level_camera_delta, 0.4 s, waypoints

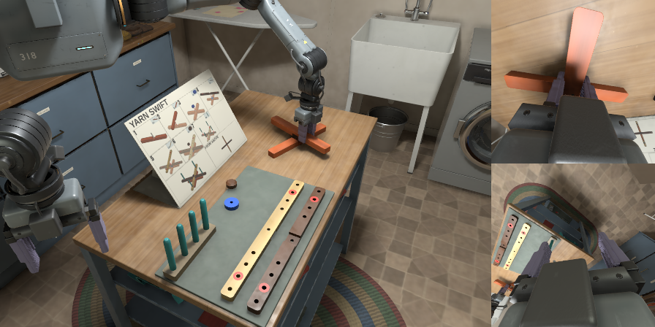R -294 459 380, 0 100 0, -94 0 -35, 94. L 199 744 1125, -1 100 0, -78 0 -63, 33. Base. Camera 789, -2 61 79, 100 3 0

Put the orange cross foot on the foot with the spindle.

R500500500 L500510500500500500467 B500500500
